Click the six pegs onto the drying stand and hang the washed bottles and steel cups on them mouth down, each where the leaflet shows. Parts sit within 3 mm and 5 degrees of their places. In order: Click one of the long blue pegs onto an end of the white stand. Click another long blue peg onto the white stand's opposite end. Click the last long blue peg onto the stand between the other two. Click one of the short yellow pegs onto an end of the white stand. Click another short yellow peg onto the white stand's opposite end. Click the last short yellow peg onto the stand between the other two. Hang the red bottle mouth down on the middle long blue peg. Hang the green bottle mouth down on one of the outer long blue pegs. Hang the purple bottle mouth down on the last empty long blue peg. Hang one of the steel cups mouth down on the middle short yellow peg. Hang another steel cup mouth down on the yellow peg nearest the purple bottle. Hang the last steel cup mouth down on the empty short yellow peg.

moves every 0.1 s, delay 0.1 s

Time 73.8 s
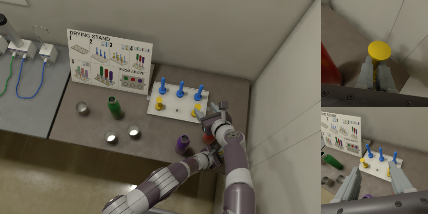C568 R539738350474561575595500532056e543676244 L576817327575553539546500411012e498731279

R500463499 L468455502500494500500e469465483
R500471499e499497496 L467456502500494500500e465470481
R499480499500501500500e499500496 L465458504500494500500e467470483
L463460508500494500500
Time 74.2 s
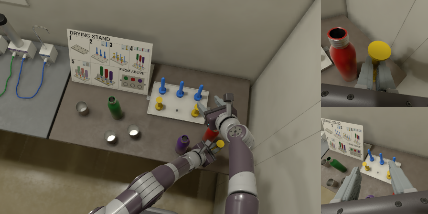C568 R540725349475561575595500532056e543675240 L560796328571553546554500416012e485716272

L462464516500494500500
L462470524500494501500
L463479533500494501500
R499499499 L466488541501494500500
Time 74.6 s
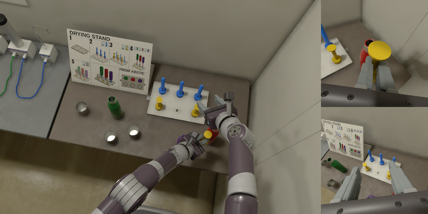C568 R539725350475561575595500532056e542675240 L545786340567553552561500421012e475706271

L471497546501493500500
L475504549500493500500
L478510549500493500500
L479514549501494500500
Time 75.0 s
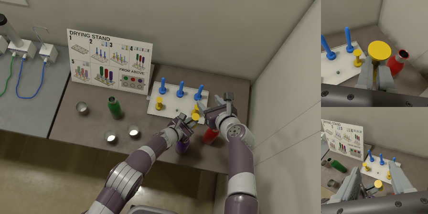C568 R539725350475561575595500532056e542675240 L535789360562553557567500426012e473709282

L479518547501494500500
L479522545501493500500
L481528540501493500500
L483535533501494500500
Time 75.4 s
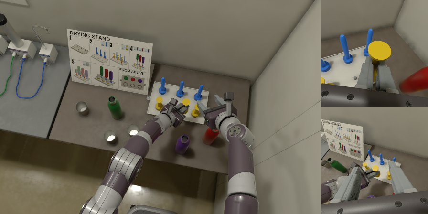C568 R539725350475561575595500532056e542675240 L528800378557553562573500432012e472721294

L486540525
L489541517
L492537509500499500500
L495530504
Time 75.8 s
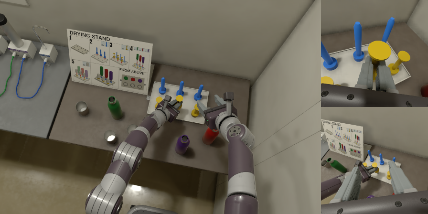C568 R539725350475561575595500532056e542675240 L524815385556553563575500434012e472736302

L498518502
L499508500
hold
hold
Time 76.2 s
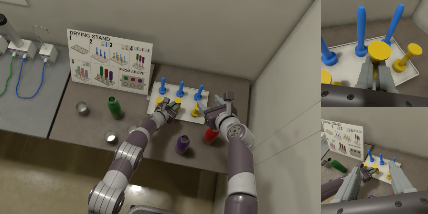C568 R539725350475561575595500532056e542675240 L523820385556553564575500434012e472740303

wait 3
L500498499
hold
hold
L500499498
hold
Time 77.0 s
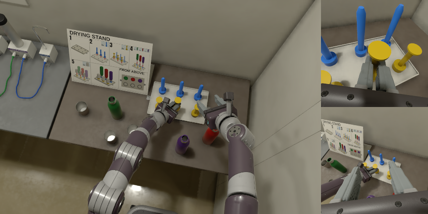C568 R539725350475561575595500532056e542675240 L523820385556553564575500434013e472740303

L500500499
L502506499500500499500
L504513499
L503516499501500499500
L501516499
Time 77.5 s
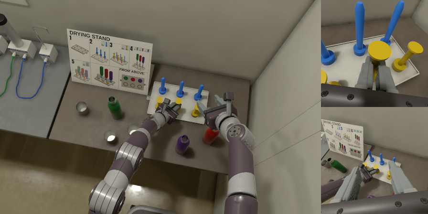C568 R539725350475561575595500532056e542675240 L525825385556552564575500434013e473745303

L499513499
L499509499
L499509499
L499512499
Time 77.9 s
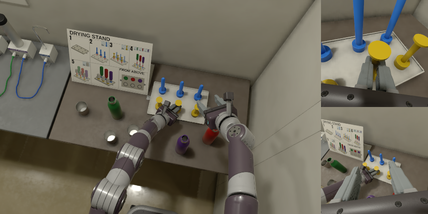C568 R539725349475561575595500532056e542675240 L525829385557551564575500434013e473749303

L499515499
L499517499
L499517498
hold
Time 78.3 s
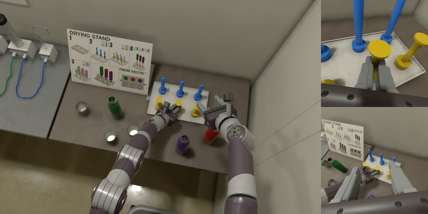C568 R539724349475561575595500532056e542675240 L525829385558549565575500434013e473752304

hold
hold
L498518497
L498520497
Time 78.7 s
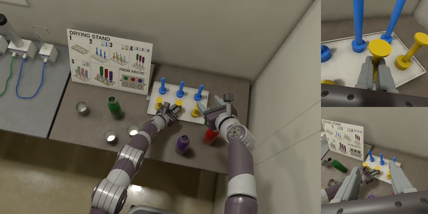C568 R539725349475561575595500532056e542675240 L525829386558549565575500434013e473752304

L498520497
hold
hold
hold
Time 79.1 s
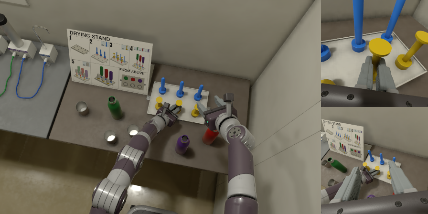C568 R539724349475561575595500532056e542675240 L525831386558549566575500434013e473753304

L499512498
L499506498497499502500
L500501499498500501500
L501497499
L501495499500500500500
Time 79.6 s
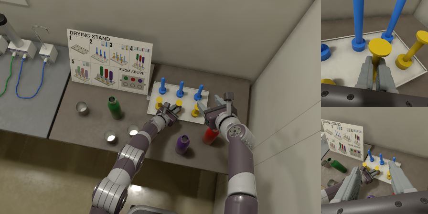C568 R539725350475561575595500532056e542675240 L525831386557550565575500434013e473752303

hold
hold
L500498498500500500500
hold
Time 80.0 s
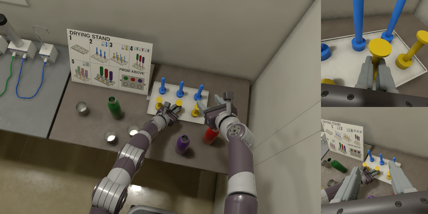C568 R539725350475561575595500532056e542675240 L525831386557551565575500434013e473751303

hold
hold
L500499499500500500500
hold
hold
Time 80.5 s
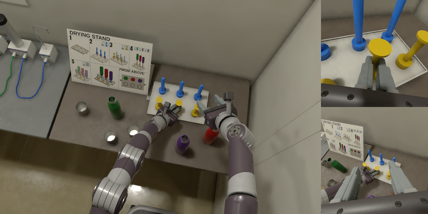C568 R539725349475561575595500532056e542675240 L525831386556551565575501434013e473751303

hold
R500501499500500500538 L500498499500500500540
R504511495 L500497499500500499540
R508524491 L500496499501501499532
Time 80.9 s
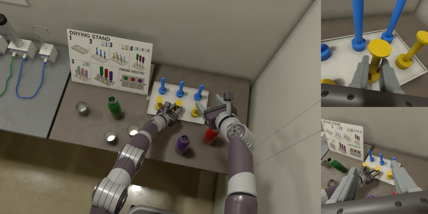C568 R540727349475561575595500532094e543675240 L525830386556551565575500434053e473751303

R513536488501501500500
R516544486
R517548484501501500500
R518549484502502500500 L498498498
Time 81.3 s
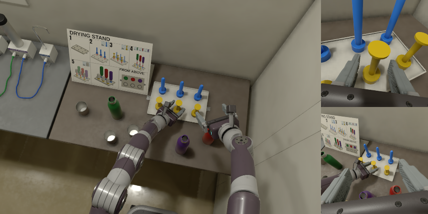C568 R546744344476561576595500531094e545676242 L525830386557550565575500434057e473751303

R518549484 L493490491
R518548484501501500500 L486481483499499498500
R517547484501501500500 L481474476493495492500
R517548484502502500500 L480471473487491486500
